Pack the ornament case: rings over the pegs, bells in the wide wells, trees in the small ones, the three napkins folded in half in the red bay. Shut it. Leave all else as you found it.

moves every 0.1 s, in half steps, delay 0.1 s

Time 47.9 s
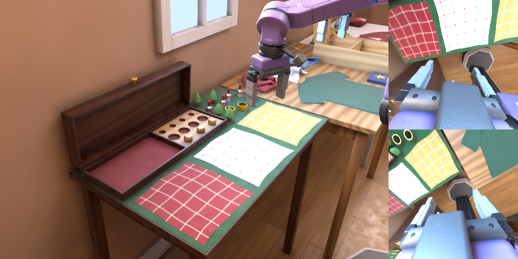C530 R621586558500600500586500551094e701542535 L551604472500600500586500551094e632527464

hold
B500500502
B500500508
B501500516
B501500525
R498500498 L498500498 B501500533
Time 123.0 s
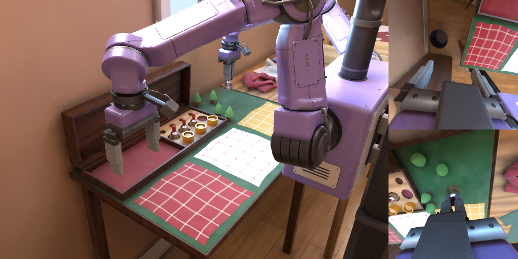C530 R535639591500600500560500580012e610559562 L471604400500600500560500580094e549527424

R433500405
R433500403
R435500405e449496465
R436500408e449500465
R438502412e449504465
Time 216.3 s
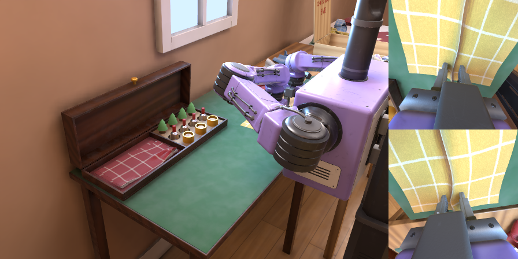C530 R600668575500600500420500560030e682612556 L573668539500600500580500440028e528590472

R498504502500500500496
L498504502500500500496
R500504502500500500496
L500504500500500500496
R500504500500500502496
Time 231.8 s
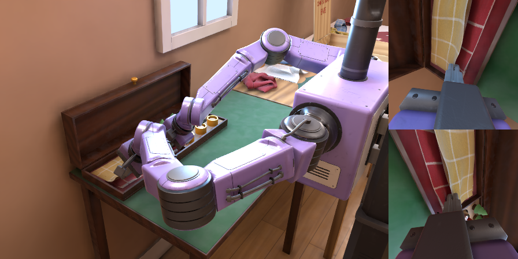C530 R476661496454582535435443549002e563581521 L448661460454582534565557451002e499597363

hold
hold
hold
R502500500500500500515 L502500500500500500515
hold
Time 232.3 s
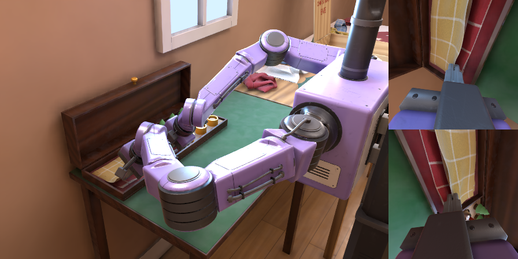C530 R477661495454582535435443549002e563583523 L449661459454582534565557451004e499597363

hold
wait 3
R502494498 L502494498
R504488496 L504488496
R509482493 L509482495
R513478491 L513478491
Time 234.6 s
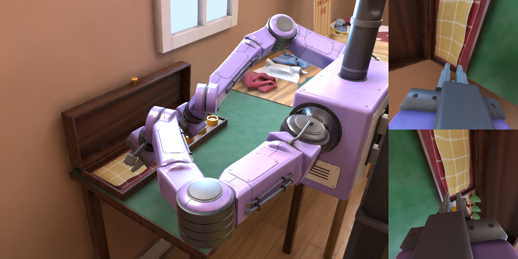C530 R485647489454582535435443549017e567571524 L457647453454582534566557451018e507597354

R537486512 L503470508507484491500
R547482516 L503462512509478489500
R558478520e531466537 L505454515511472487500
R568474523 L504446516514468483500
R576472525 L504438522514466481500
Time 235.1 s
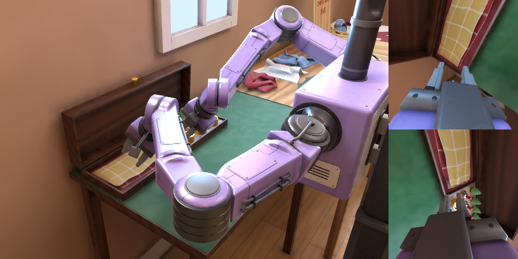C530 R495643492454582534435442549017e572564530 L458639456456583533578554467044e504595357

R582472530 L505432527514464481500
R583474536e556460549 L505428535514464481500e470478539
R582478544e559468554 L504430541514464481500
R580484550497500494500e563478560 L503438549514464481500
R579488554493500489500e568486565 L503446553514464483500
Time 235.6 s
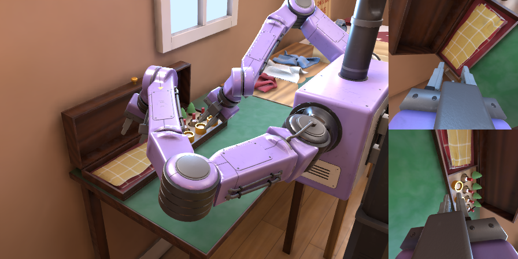C530 R513638500454582534434443549017e584556541 L458624463459586530590544495044e498590365

R577494558489500487500e574494569 L501456554514462483500
R577496560489502485500e576502569 L499464554513462485500
R575498561489502485500e578510568 L498468564513462485500
R574500563489500485500 L497464576513462485500
R572500565491500485500 L498462586513462485500
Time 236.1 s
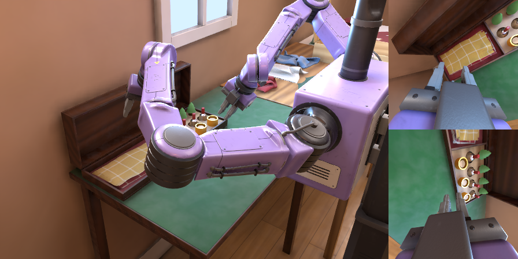C530 R529637513462589528429453553017e601556556 L458616476462588528591532525044e492583379

R574500567491500485500 L497460592513462485500
R572498565491500487500e596526551 L499458594513462485500
R572498563491500487500e598534549 L497458594513462485500
R572500563491500487500e600538544 L497458594513462487500
R572500563491502487500e601540534 L497458594513462487500
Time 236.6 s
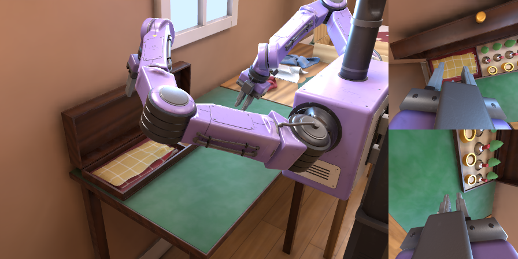C530 R544636527471593521425464556017e622562567 L457607496464590525583518553044e489573401

R569500561491500487500e598542525 L497460594513462485500
R565498558491500487500e593542519 L497460590513462485500
R559498554493500487500e583542514 L497466576513462485500
R556498549493502489500 L496476562513464487500
R550500543495500491500 L491494555511474491500
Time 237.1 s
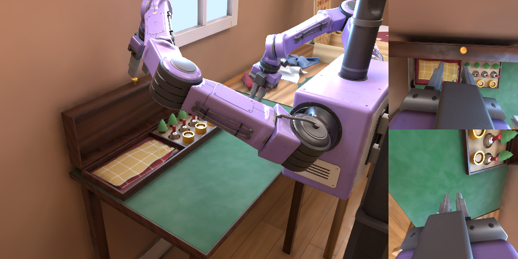C530 R557636538478596516423473558017e638569572 L457600513467591524567505574044e492568418

R543500536495500491500 L487510555507484495500
R537500532497500492500 L481530548e509520551
R531500529497500494500 L478544536502498500500e501528536
R526498525497500494500 L480550524e496528520
R522498518 L483544514e495524512
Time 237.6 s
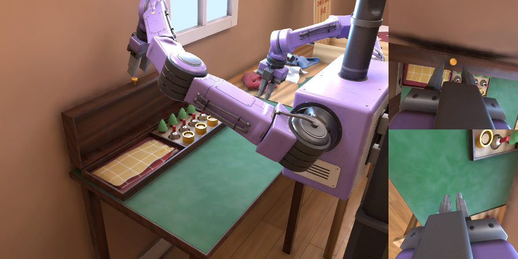C530 R565636546483598512422479559017e651577572 L453604523468592524560500580044e495570431

R517498514 L487536509
R513500511498502498500 L489528507
R509500509 L491520505
R509500509498500498500 L493516505
R509500507 L496514504
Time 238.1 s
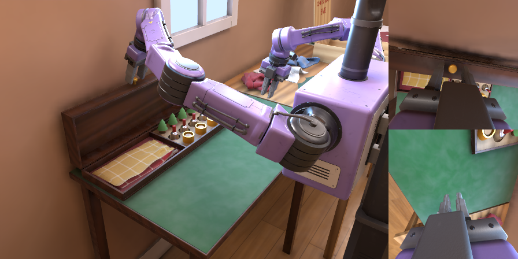C530 R568636549485598511422482559017e655580571 L451611525468591524560500580044e494574433

R509500507 L496512502
R506500505500500498500 L498508502
hold
hold
hold
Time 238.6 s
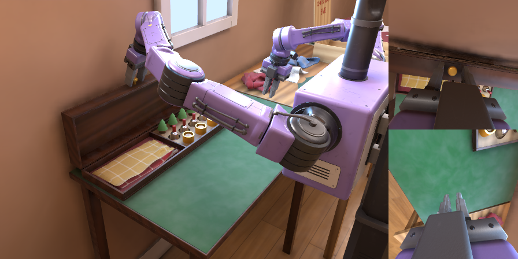C530 R570636550486598510421483559017e657581571 L450613526468591524560500580044e494575433

L498500498500500500493
hold
L498500498500500500493
L498500500
L498500500500500500493
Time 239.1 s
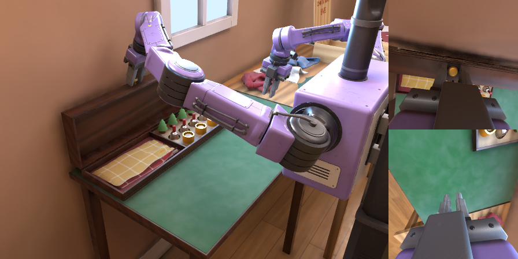C530 R570636550486599511421483559017e657581571 L450613526468591524560500580031e494575433

hold
L500498500500500500493
hold
hold
hold
L500498500500500500493
L500498500500500500504
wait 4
L502498498
L504498496502500502500
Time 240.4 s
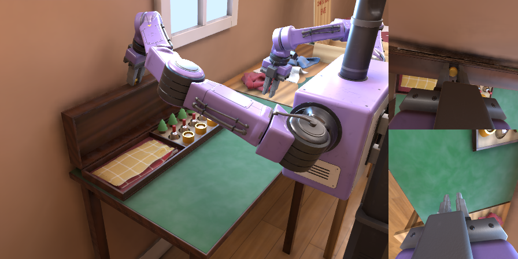C530 R570636550486599511421483559017e657581571 L450613526468592524560500580022e494575433

L507498493
L511498491502500502500
L513498489502500502500
L517498488502500504500
L520498484504500504500
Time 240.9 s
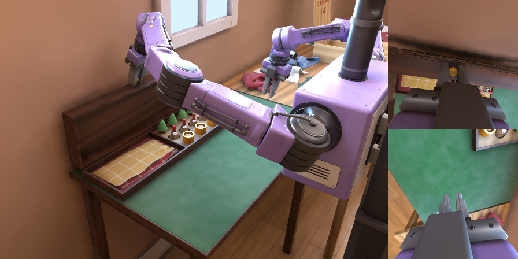C530 R570636550486599510421483559017e657581571 L451613525466591525560500580022e493574431

L524498482504500504500e489498467
L526498480504500504500
L528500479505500507500
L530502477505500507500
L533502475505500507500
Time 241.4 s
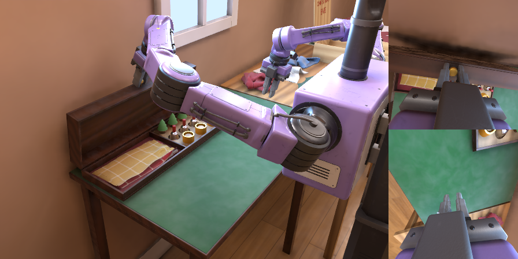C530 R570636550486599510421483559017e657581571 L456613521462588528560500580022e491572421

L533504475505500507500
L533506475505500507500
L530506477505500507500
L530508477505500507500e495504467
L526508478503500506500
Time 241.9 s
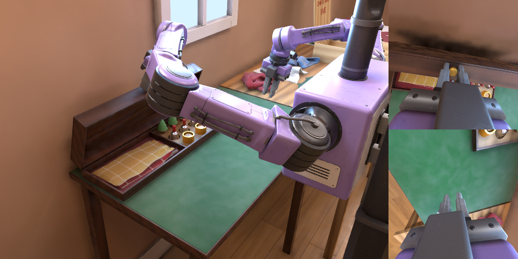C530 R570636550486599510421483559017e657581571 L463614516457585532560500580022e490571415

L524508480503500506500
L515506487
L509502493
hold
hold
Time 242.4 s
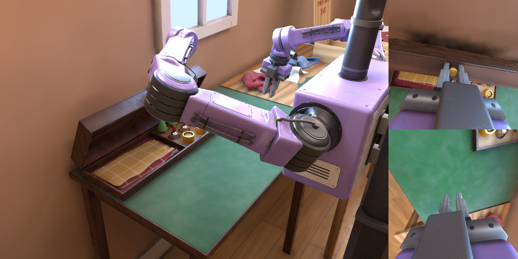C530 R570636550486599510421483559017e657581571 L467615513454582534559500580022e490571410

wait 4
L500498498
hold
hold
L507502493502500502500
L515506485504500504500
L526512478505500507500
L533516473507500509500
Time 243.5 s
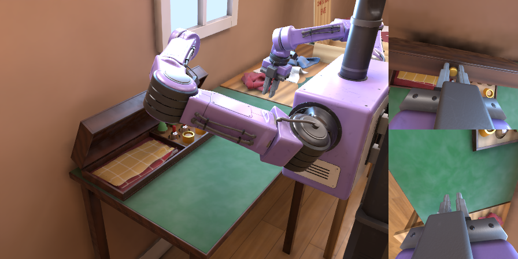C530 R570636550486599510421483559017e657581571 L469616511452580535559500580022e490571408

L537520469507500509500
L539524468507502511500e497512468
L541530468507502511500
L541532468509500511500
L539536468509500511500
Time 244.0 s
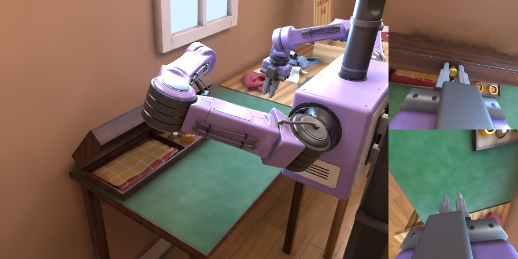C530 R570636550486599510421483559017e657581571 L477621505447575540560500580022e489573402

L537538469509500511500
L537542469509500513500
L533544471509500513500
L533546473507500513500
L529546475507500511500e492526499
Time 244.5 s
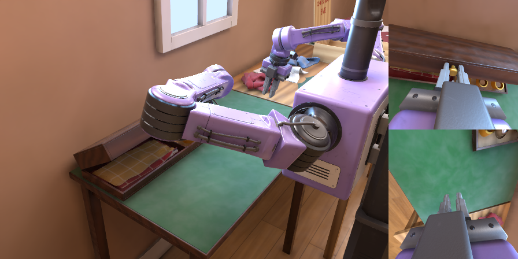C530 R570636550486599510421483559017e657581571 L486631499440566545560500580022e488576398

L526548476509500511500
L526550478509500511500
L524550480509500511500
L520548482507500511500
L517544486507500511500
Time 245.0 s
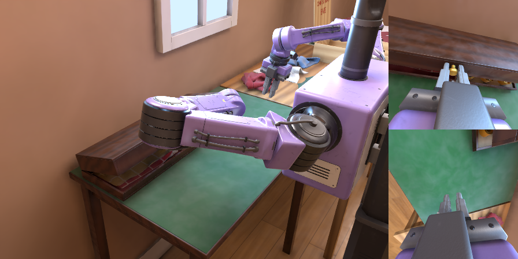C530 R570636550486599510421483559017e657581571 L491641495435557549560499580022e487582399

L513538487505500509500
L511536489505500509500
L509530491503500506500
L507526491503500506500
L507520493
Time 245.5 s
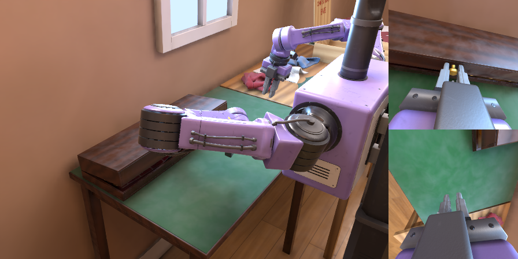C530 R570636550486599510421483559017e657581571 L493649493432551552560500580022e486587403

L505514494
hold
R502498498
hold
hold
L502504496500498502500
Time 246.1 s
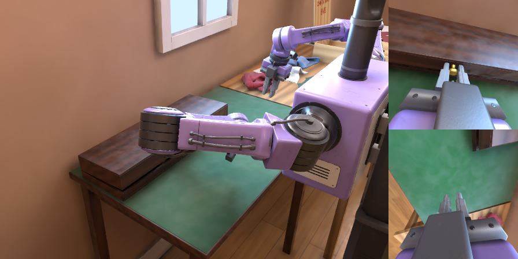C530 R570636550486599510421483559017e657581571 L493651493431550552560500580022e485588403

L503508494
L505512494502498504500
L505514494
L505512494502500502500
L503510494
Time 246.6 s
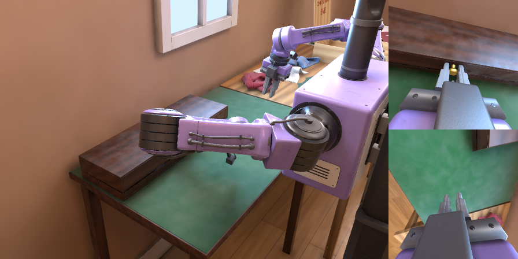C530 R570636550486599510421483559017e657581571 L494653493430548552560500580022e485590405

L503508494500500502500
L502506496500500502500
L502506496
hold
hold
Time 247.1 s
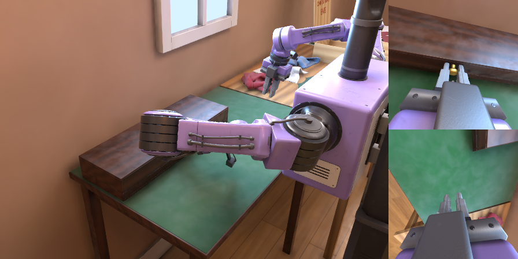C530 R570636550486599510421483559017e657581571 L494654493429546553560500580022e485591405

hold
R500500500500500500540 L503506494498500500540
R500500500500500500540 L503504494498500500540
R500498500500500500540 L502502496498500500540
R500498500500500500537 L500496498498500498537
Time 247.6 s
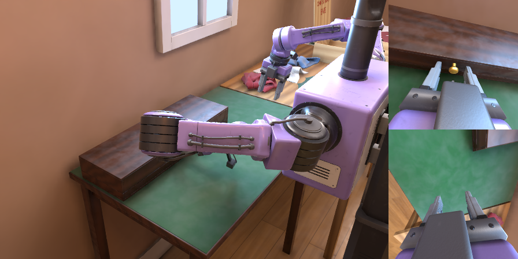C530 R570636550486599510421483559074e657581571 L494655492429547553560500580063e485592405

L502494498496500496500
R500500500 L504490496493500491500
L507484495489500487500
L509478493486500481500
L509478495482500476500e504472474
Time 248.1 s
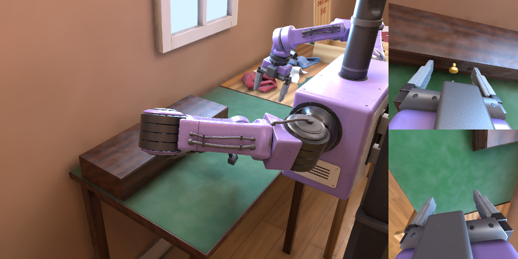C530 R570636550486599510421483559094e657581571 L495653491432553551560500580094e485589404

L507478495480498474500
L504476496479500470500
L502468496477500468500
L504462496475500467500
L506458497475500467500
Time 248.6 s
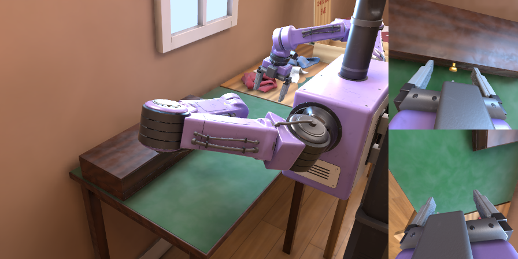C530 R570636550486599510421483559094e657581571 L496646490447575540560500580094e487581398

L506458497475500467500
L509458495475500467500
L511458493477500468500e508476501
L511458493477500470500e506480505
L511460493479500472500
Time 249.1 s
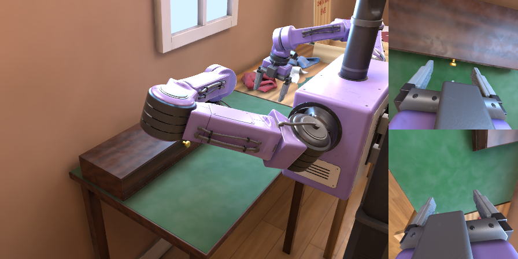C530 R570636550486599510421483559094e657581571 L498637489467591525560500580094e489574397

L511462493480500474500
L511466493484500476500
L509468493486500481500
L507474495488498483500
L507476495489500485500
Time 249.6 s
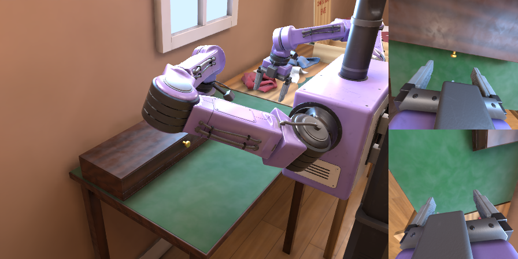C530 R570636550486599510421483559094e657581571 L500630488482598513560500580094e490570399

L506482497491500487500
L504484496493500491500
hold
hold
hold
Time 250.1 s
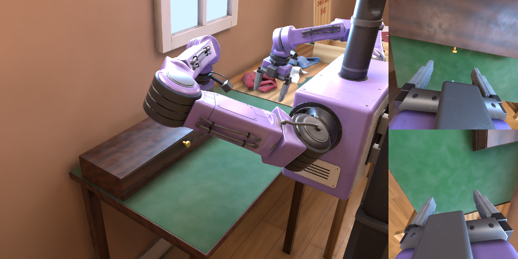C530 R570636550486599510421483559094e657581571 L501627487489599509560500580094e491568400

hold
hold
hold
L500502500
hold
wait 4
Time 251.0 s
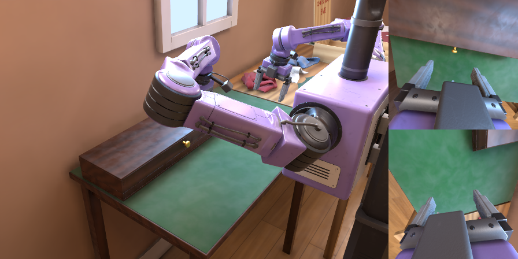C530 R570636550486599510421483559094e657581571 L501627487489599509560500580094e491568400

hold
hold
hold
hold
hold
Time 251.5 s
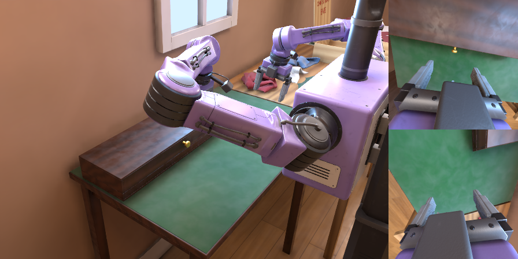C530 R570636550486599510421483559094e657581571 L501627487489599509560500580094e491568400

done
